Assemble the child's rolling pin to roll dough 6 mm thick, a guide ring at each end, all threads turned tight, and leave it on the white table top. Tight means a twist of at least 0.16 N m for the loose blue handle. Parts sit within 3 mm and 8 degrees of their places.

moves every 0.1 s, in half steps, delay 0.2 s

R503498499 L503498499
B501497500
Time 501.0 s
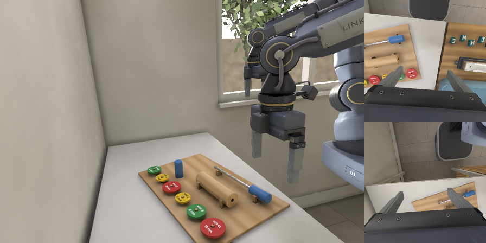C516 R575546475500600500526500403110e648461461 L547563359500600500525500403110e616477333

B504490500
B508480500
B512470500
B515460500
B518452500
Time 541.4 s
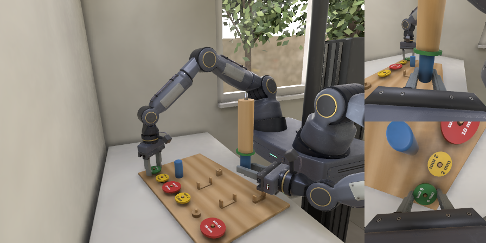C516 R467609449500600500448500415056e524504477 L544589411432500573573500568031e640550329

R510426498500472500500
R517410493500452500500
R523404490500438500500
R532402487500430500500
R538400484500426500500
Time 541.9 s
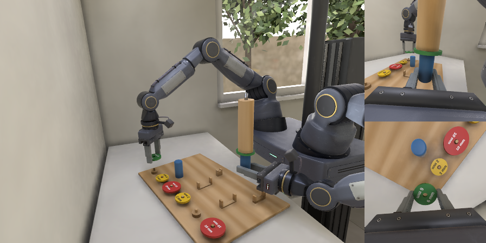C516 R468593449500600500467500406056e528494481 L544589411432500573573500568031e640550329

R547402479500428500500
R552408478501430498500
R556410475501428498500
R560414472500428500500
R562420472500432500500
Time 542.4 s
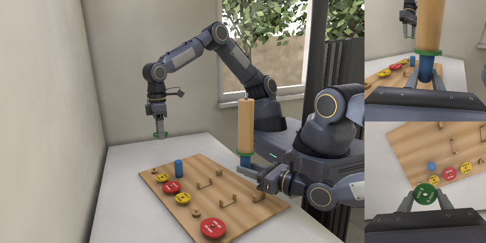C516 R479568444500600500530500404056e537481487 L544589411432500573573500568031e639550329

R568424470500432500500
R571428467500432500500
R575430465500432500500
R576434463501432498500
R579440462501432498500
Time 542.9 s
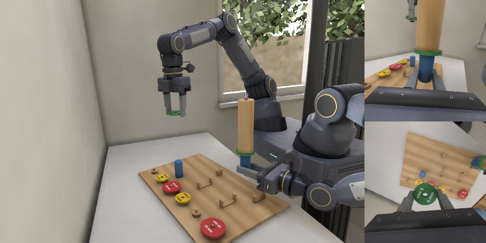C516 R495547435499600500581500442056e547472492 L544589411432500573573500568031e639550329

R583444462500430500500
R586450461498432499500
R589454459498430499500
R590460457500428500500
R591466455500426500500
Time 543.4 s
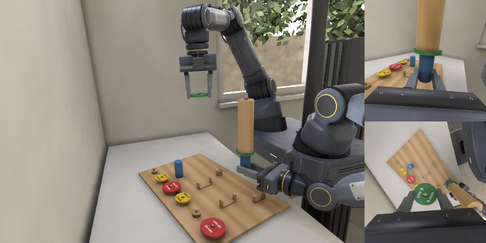C516 R516532424500600500600500501056e554468493 L544589411432500573573500568031e639550329

R594474454500428500500
R593484456501428498500
R593492456500428500500
R580498463498436499500
R565500471498448499500
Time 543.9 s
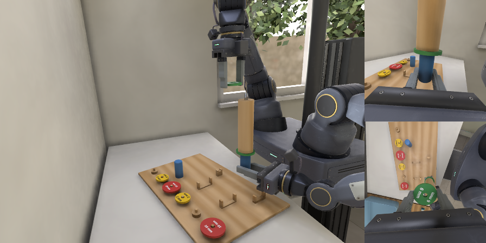C516 R540524412500600500578500562056e558467488 L544589411432500573573500568031e639550329

R540500485500468500500
R522500493500484500500
R507500499
hold
hold
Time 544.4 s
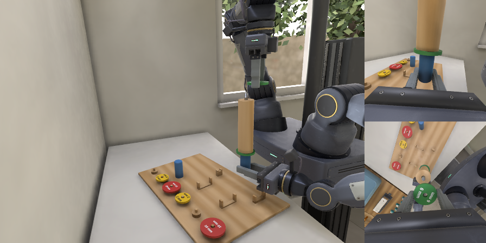C516 R554524405500600500548500588056e559468483 L544589411432500573573500568031e639550329

R498500504
R494502508
R482506513
R470508518
R470514518
R476516515502500501500
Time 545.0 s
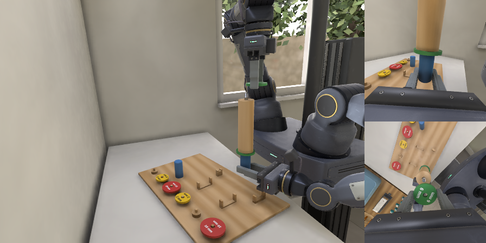C516 R552525405500600500548500588056e559468484 L544589411432500573573500568031e639550329

R486518509
R497516505
R500516504
R501512503
R501508503
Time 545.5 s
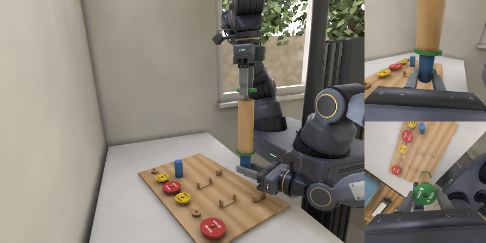C516 R547530408500600501548499588056e556468485 L544589411432500573573500568031e639550329

hold
R503500504
hold
hold
hold
R501500503
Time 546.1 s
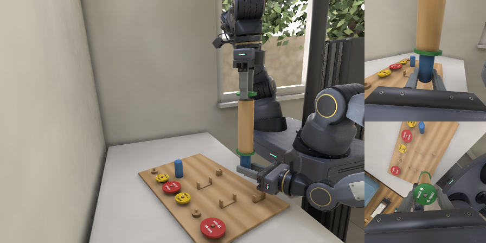C516 R547532408500600501548499588056e556469486 L544589411432500573573500568031e639550329

R501502503
R503506504
R503506504
R501506503
R501508503
R503508504
R503506504
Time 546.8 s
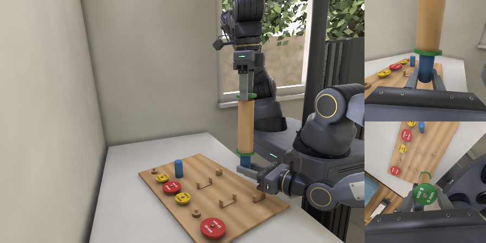C516 R547533408500600501548500588056e556469486 L544589411432500573573500568031e639550329

hold
R501500503
hold
hold
R502500501498500499517
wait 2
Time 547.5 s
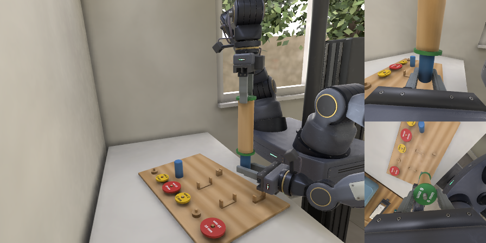C516 R547535408500600501548499588056e556469486 L544589411432500573573500568031e639550329

R503498504
hold
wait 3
R501496503
R501490503
R501474503
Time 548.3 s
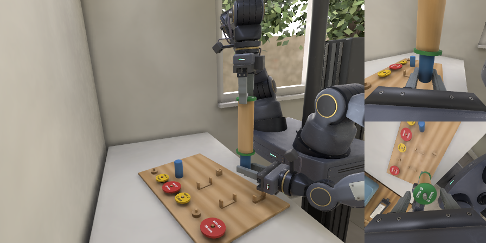C516 R547535408500600500548500588073e556469486 L544589411432500573573500568031e639550329

R500458504499498502497
R493450510500494500500
R481454515500490500500
R457476527500482500500
R437504539500472500500
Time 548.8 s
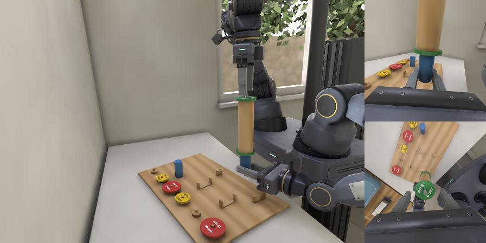C516 R546528409500600500547500589073e556468487 L544589411432500573573500568031e639550329

R422528550500466500487
R419544550500462500500
R419554550500462500500
R423560548500462500500
R426566547499462502500
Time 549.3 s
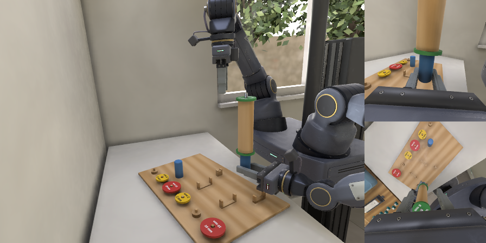C516 R529530418500600500523500597057e550470494 L544589411432500573573500568031e639550329

R429572544499462502500
R435578543500464500500
R438582540500464500500
R442586537500462500500
R447586533499462502500
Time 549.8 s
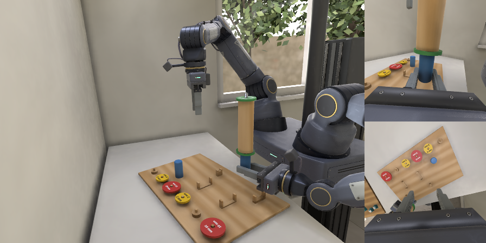C516 R510548430500600500489500599057e541475501 L544589411432500573573500568031e639550329

R452592531499460502500
R457592527500460500500
R466584523500466500500
R475568518499472502500
R485544512499482502500
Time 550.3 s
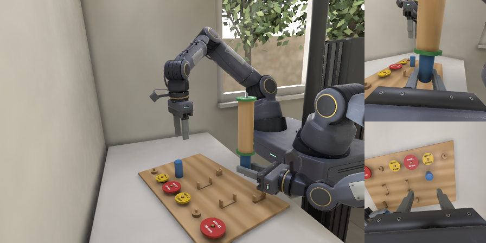C516 R496572438500600500455500589057e529486503 L544589411432500573573500568031e639550329

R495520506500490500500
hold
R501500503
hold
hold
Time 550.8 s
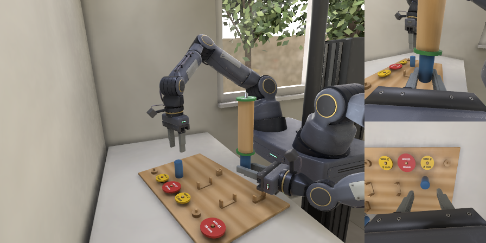C516 R492583440500600500442500582057e525491504 L544589411432500573573500568031e640550329

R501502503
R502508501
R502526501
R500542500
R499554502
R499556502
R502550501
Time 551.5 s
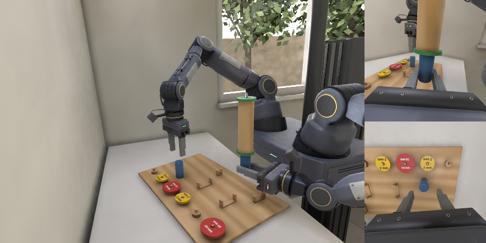C516 R492588440500600500442500582057e523494502 L544589411432500573573500568031e639550329

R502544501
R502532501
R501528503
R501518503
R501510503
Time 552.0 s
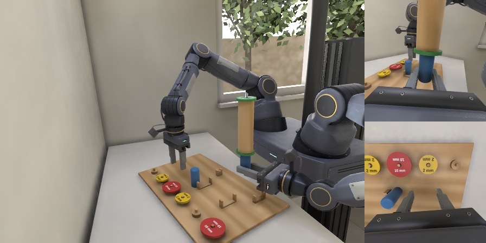C516 R492601440500600500442500582057e520500500 L544589411432500573573500568031e639550329

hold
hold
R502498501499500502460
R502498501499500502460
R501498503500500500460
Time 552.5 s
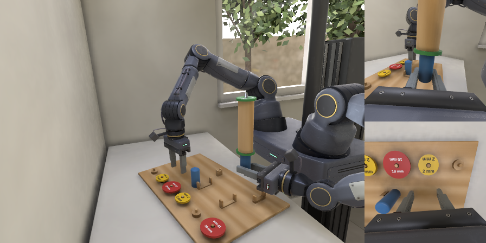C516 R492604440500600500442500582057e519501499 L544589411432500573573500568031e639550329

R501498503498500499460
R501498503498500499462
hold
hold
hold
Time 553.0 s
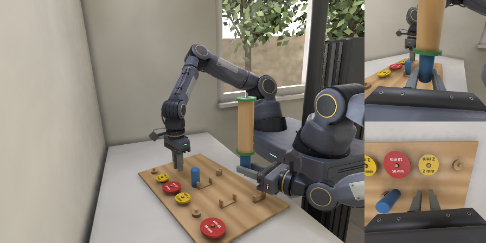C516 R492603440500600500442501582017e519501500 L544589411432500573573500568031e639550329

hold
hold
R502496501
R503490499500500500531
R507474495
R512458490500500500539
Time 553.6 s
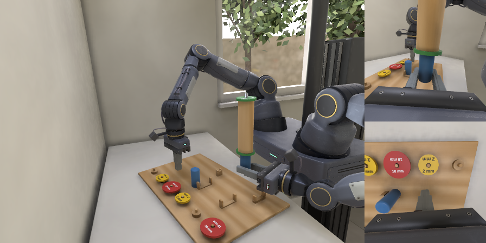C516 R492603440500600500442500582000e519501500 L544589411432500573573500568031e639550329

R521444482
R529440470500500500540
R541444456500500500534
R551454445
R551464445
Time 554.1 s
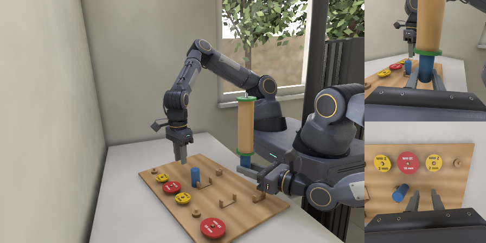C516 R496593436500600500442500582036e522496499 L544589411432500573573500568031e639550329

R545472453
R528482472
R514490487
R505496498
hold
